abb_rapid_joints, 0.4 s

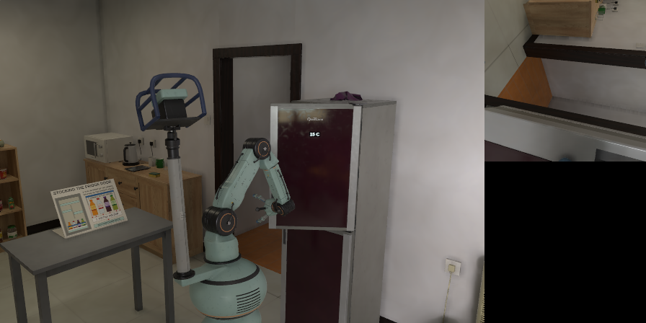R joints 85 34 124 99 74 -127, 250 -440 1036, 94 -16 -31, 18 -54 82, 142, tips 0 -82 147, 71 41 147, -71 41 147. Torso joints 290. Base. Camera -1460 849 1761, 81 -55 -21, -56 -83 0
MoveAbsJ [84.6,34.0,124.4,99.4,74.2,-127.1], vmax, fine, tool0;
g_MoveTo 142.1;
Set_thumb [0.0,-82.2,146.8];
Set_index [70.7,41.0,146.8];
Set_middle [-70.9,40.6,146.6];
Set_torso [289.7];
Set_base [0.0,0.0,0.0];

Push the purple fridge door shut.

MoveAbsJ [73.2,36.4,114.9,115.4,63.8,-122.0], vmax, fine, tool0;
Set_thumb [0.0,-82.4,146.1];
Set_index [70.2,40.2,147.3];
Set_middle [-69.7,40.4,147.5];
Set_base [0.2,0.0,0.0];
